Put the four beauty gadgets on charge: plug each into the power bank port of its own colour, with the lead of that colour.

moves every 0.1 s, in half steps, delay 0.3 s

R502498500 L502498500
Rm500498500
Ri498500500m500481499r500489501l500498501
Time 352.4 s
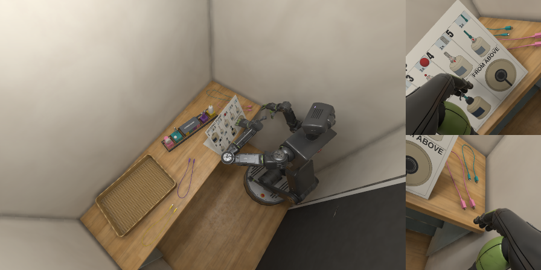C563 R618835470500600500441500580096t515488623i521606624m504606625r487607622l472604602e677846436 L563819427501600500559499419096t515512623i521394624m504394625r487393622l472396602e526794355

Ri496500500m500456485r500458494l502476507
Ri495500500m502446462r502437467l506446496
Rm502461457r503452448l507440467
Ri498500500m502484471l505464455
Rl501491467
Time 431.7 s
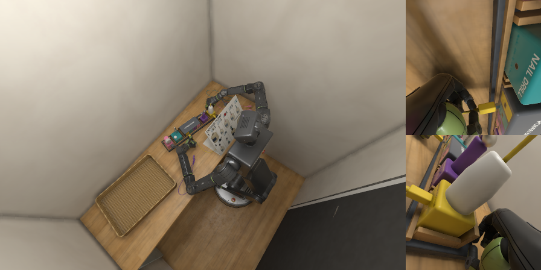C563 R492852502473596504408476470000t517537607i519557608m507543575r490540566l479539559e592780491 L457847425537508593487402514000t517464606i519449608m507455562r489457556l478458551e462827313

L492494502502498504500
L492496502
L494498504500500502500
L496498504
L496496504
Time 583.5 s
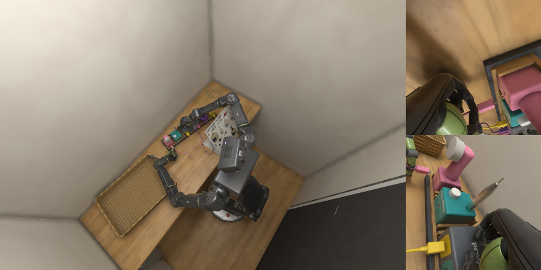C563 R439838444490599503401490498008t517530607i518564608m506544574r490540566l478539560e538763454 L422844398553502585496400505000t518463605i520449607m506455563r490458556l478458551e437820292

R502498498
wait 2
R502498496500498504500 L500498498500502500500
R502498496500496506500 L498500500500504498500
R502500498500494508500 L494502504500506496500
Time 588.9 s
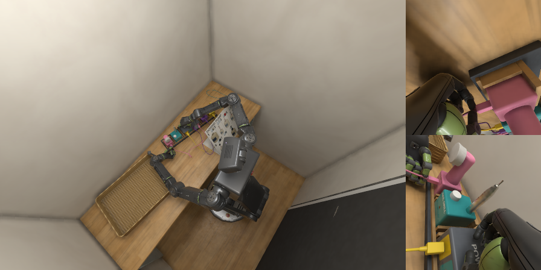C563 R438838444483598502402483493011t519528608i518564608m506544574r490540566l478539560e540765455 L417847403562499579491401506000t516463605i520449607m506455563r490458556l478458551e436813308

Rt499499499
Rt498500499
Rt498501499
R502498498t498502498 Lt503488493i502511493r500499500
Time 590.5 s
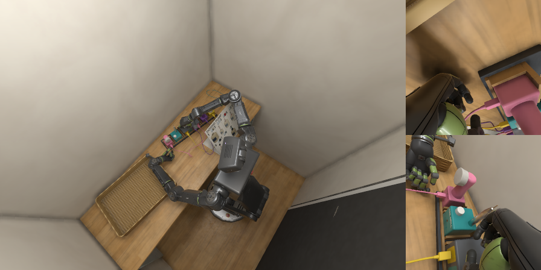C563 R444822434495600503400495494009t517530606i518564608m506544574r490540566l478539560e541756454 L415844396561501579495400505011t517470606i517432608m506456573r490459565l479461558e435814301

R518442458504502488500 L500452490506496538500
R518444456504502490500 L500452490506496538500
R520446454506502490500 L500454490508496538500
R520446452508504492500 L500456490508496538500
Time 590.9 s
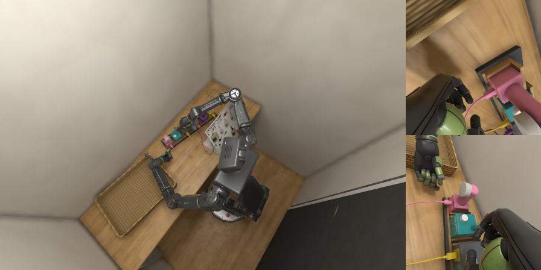C563 R448809425504600505400504496009t517530606i518564608m506544574r490540566l478539560e540747451 L413835392557513581522402501010t517471606i517434608m506457574r490460566l479461560e432814289

R522448450510504492500 L500456490506498536500
R522450450510506494500 L500454490506498536500
R522450450510506494500e488452468 L502454490508496538500
R522452450510506494500e488450464 L502456490508496538500
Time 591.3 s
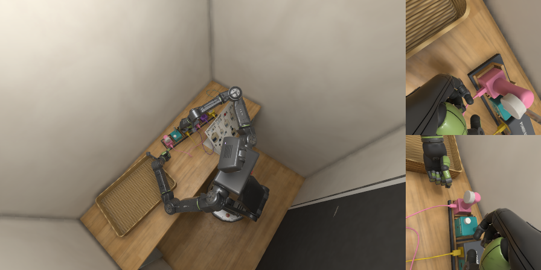C563 R452798415511599509401511499009t517530606i518564608m506544574r490540566l478539560e539739447 L413827390550525583548412497010t517471606i517435608m506457574r490460566l479461560e431811281

R524452448512506496500 L502456490506496538500
R524452446514506496500 L502454490506496538500
R524454448516508498500 L502454490506498538500
R522458450516508500500 L502456490508498538500
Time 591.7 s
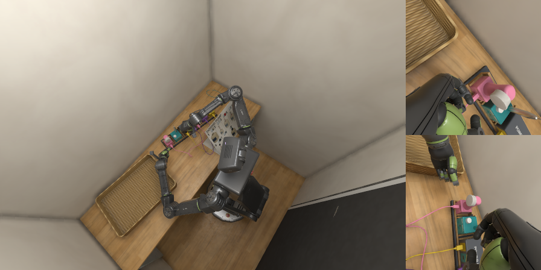C563 R457788405515597517401515504009t517530606i518564608m506544574r490540566l478539560e537728440 L412818388540533586571429495010t517471606i517435608m506457574r490460566l479461560e430809276

R520464454516508500500 L502458490508496538500
R516470462512506498500 L504460492506496534500
R514476470510504500500e494472462 L504464494504498530500
R510482480506504500500 L502474496504498522500
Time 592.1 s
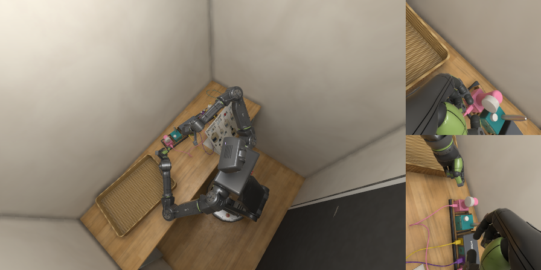C563 R462778395517595527402514511009t517530606i518564608m506544574r490540566l478539560e535718431 L412809386527539588588453494010t517471606i517435608m506457574r490460566l479461560e430807272

R508488488504502500500 L502484498504498514500
R506492494 L502490500502500508500
R504496498
hold
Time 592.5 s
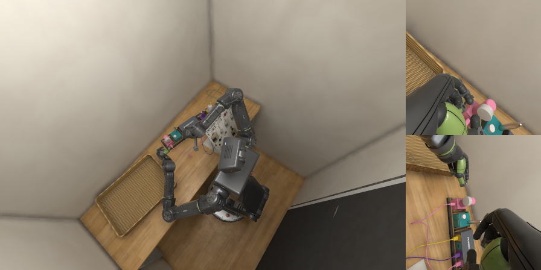C563 R464774389518593533402514516009t517530606i518564608m506544574r490540566l478539560e534712423 L412802385518540590595471494010t517471606i517435608m506457574r490460566l479461560e430806270

hold
hold
hold
R504498502 L504498500
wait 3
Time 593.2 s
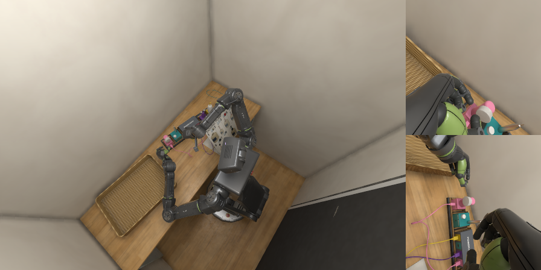C563 R464774388518593533402514516009t517530606i518564608m506544574r490540566l478539560e533712422 L411802385517540590596473494010t517471606i517435608m506457574r490460566l479461560e430806270

hold
R504498500 L502496502500500502500e496492500
L502492506502502506500e494486500
L500486510504504510500e492480500
L500482516504506514500e490476502
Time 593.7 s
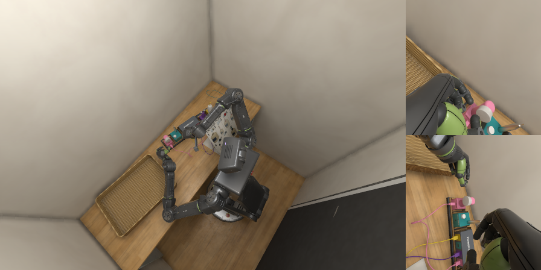C563 R464774389518593533402514516009t517530606i518564608m506544574r490540566l478539560e534712422 L412802385517540590596473494010t517471606i517435608m506457574r490460566l479461560e430806270

L500476520504508520500e488470502
L500472522506512526500e486460500
L500470522506514530500e484450496
L500472520506516532500e486446496
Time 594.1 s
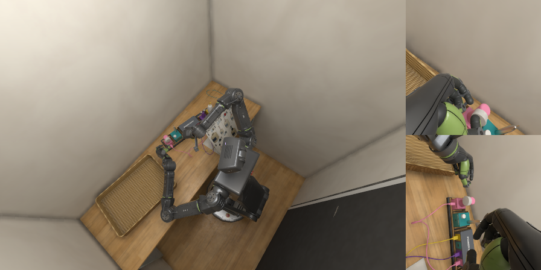C563 R464773389518593533402514516009t517530606i518564608m506544574r490540566l478539560e534712422 L411799388517540590598482490010t517471606i517435608m506457574r490460566l479461560e428802270

L502472518504520534500e486436494
L500474512502522536500e488432490
L500480504500524538500e492432488
L498486494498524536500e498434480
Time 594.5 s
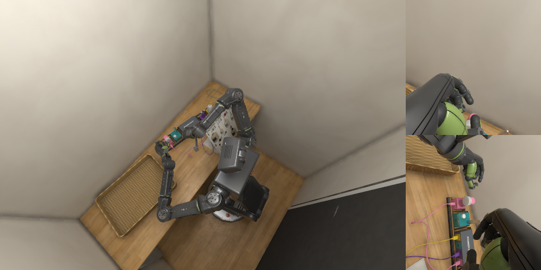C563 R464773389518593533402514516009t517530606i518564608m506544574r490540566l478539560e534712422 L411794393518540590598504479010t517471606i517435608m506457574r490460566l479461560e425792269

L496492484494526534500e500434478
L492496474492526534500e506430474
L490508464488524532500e510434472
L488508456484524528500
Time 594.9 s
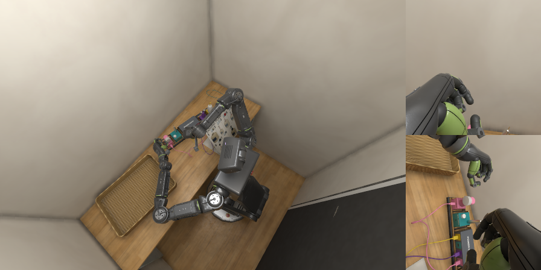C563 R464773389518593533402514516009t517530606i518564608m506544574r490540566l478539560e534712422 L410790393522546586588529462010t517471606i517435608m506457574r490460566l479461560e423778266

L486512448482524522500
L484514442482520520500
L486516440482518516500
L486516442482516512500e516466476
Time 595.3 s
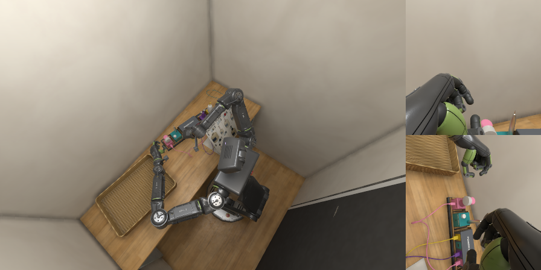C563 R464774389519593533402514516009t517530606i518564608m506544574r490540566l478539560e534712422 L407793384526559577571542443010t517471606i517435608m506457574r490460566l479461560e425764261

L488514446484512510500e514474480
L490514452486510506500e512478484
L494510460488508504500e510484488
L498504472490506504500
